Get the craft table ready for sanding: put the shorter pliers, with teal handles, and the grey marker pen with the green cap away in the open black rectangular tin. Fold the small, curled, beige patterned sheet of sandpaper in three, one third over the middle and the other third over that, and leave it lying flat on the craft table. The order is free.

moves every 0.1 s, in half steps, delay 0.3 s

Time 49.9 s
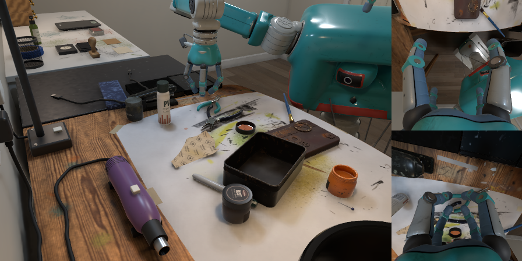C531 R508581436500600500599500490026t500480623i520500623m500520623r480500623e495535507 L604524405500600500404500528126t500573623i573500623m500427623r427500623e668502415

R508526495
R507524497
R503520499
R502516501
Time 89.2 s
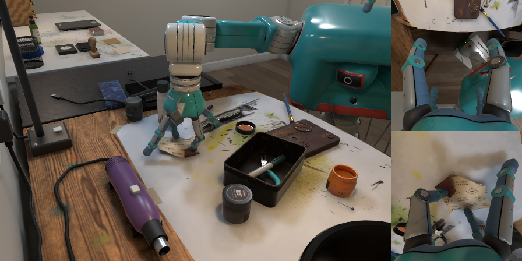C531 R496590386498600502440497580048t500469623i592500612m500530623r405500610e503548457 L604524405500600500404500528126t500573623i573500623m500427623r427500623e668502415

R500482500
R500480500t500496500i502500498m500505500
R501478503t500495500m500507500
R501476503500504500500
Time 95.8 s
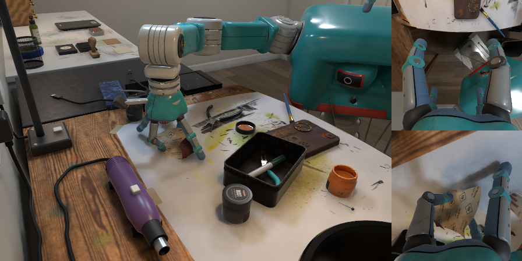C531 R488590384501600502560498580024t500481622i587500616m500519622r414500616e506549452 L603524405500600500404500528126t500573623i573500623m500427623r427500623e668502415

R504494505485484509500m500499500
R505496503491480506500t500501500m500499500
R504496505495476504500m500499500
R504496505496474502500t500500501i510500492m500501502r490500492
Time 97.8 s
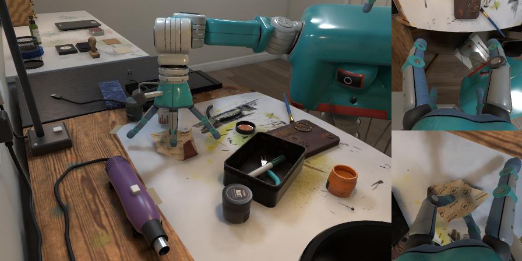C531 R491589386500597477499523597013t500486623i594500611m500513623r405500609e497549469 L604524405500600500404500528126t500573623i573500623m500427623r427500623e668502415

hold
R501498503503486499500t500501499i503500497m500498499
R501498503506472499500t500504498i502500498m500494497r502500502
R502498501510474499500t500501500i503500497m500499500r501500500
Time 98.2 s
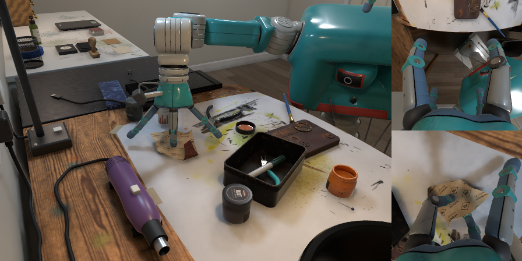C531 R491589386500597477499523597014t500486623i593500611m500514624r404500608e497549469 L604524405500600500404500528126t500573623i573500623m500427623r427500623e668502415

R503498499515480502500t500503499i503500498m500496498r501500501
R502498501517484503500i501500499r502500502
R502498501517486503500m500496498
R502498501518490505500t500501500m500499500
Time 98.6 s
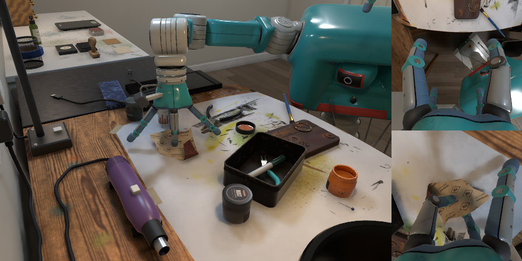C531 R491589386503598481485519597008t500489622i592500612m500511622r404500609e498549467 L603524405500600500404500528126t500573623i573500623m500427623r427500623e668502415

R503500499520496506500t500499501i502500498m500502501r499500499
R503500499520500506500t500498501i503500497m500503502r498500498
R502500501520500506500t500497501m500504502
R500502500518498505500t500496501m500504501r497500497
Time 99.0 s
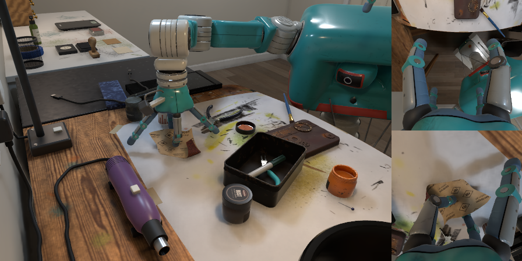C531 R491589386502600495474506596005t500490622i593500611m500509621r406500611e501549460 L603524405500600500404500528126t500573623i573500623m500427623r427500623e668502415

R500504500514498504500t500496501m500504501
R501506503512498503500t500496501m500503500
R500506504508498503500t500495502
R500506504506492502500
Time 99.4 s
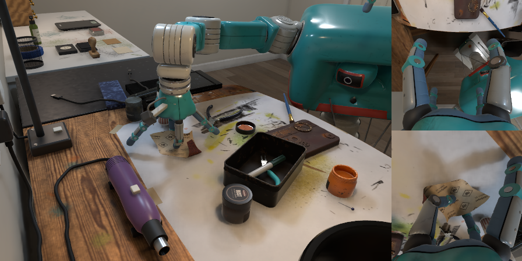C531 R491590386498600509473491596011t500488622i596500609m500513624r406500611e507548451 L604524405500600500404500528126t500573623i573500623m500427623r427500623e668502415

R497506505504484500500t500495502m500499499
R497506505504478500500t500494503
R497506508503474502500r498500498
R497506508503470502500t500496502m500498499
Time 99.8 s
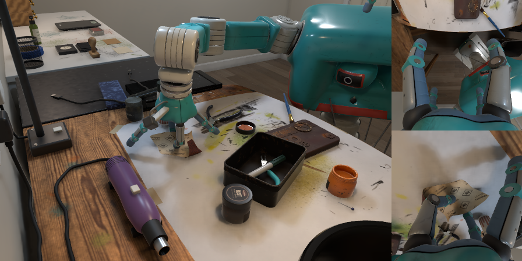C531 R491590386495599515469484594015t500488622i596500608m500516624r406500611e509548448 L604524405500600500404500528126t500573623i573500623m500427623r427500623e668502415

R496506510504468500500t500501500i499500501m500494498r499500499
R496506507504470500500i497500502r500500499
R496506507503472502500i497500503r501500501
R497504508502474501500i497500503
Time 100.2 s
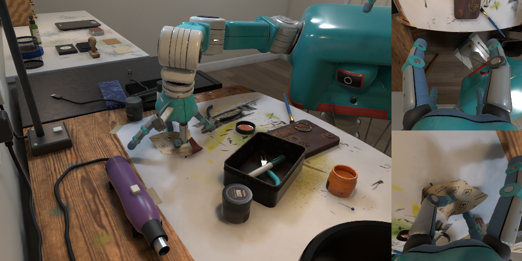C531 R491589387491598515454482587015t500487622i596500608m500515623r407500611e508548449 L604524405500600500404500528126t500573623i573500623m500427623r427500623e668502415

R497504508502480501500i497500502
R497504505502488501500i495500504m500498499
Ri496500503m500499500
Ri498500502
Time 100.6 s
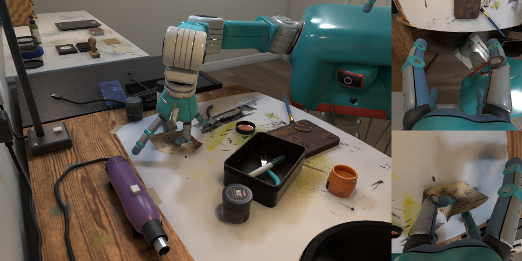C531 R490590388487598515437480575009t500489621i594500611m500512622r409500613e507548451 L604524405500600500404500528126t500573623i573500623m500427623r427500623e668502415

Rt500498501i501500500m500500501r499500499
hold
Ri502500498r498500498
Ri503500497m500499499
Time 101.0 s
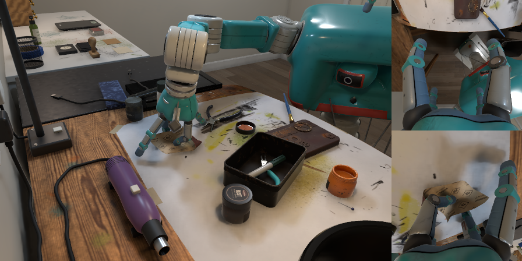C531 R490590388486598515433480571010t500489621i590500614m500513623r409500613e507548452 L604524405500600500404500528126t500573623i573500623m500427623r427500623e668502415

R499504502t500498502
R499506502505502503500i502500498r496500497
R500508500511502509500
R503508499518500516500i501500500
R503506499522500521500t500498501m500497499e530492467
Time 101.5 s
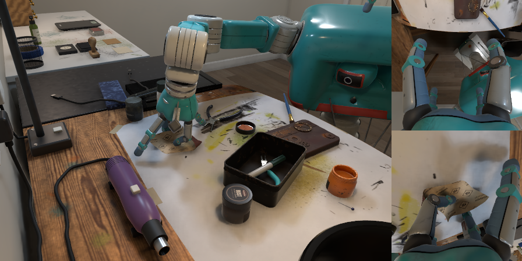C531 R490590388486598515433479571011t500489621i593500611m500513623r410500613e507548451 L604524405500600500404500528126t500573623i573500623m500427623r427500623e668502415

R503506499524500522500t500499501i498500502m500495498r500500499
R504506498524500522500r501500501e541492457
R505506496523500519500r502500501
R505504496518500516500i498500502m500496498r501500501
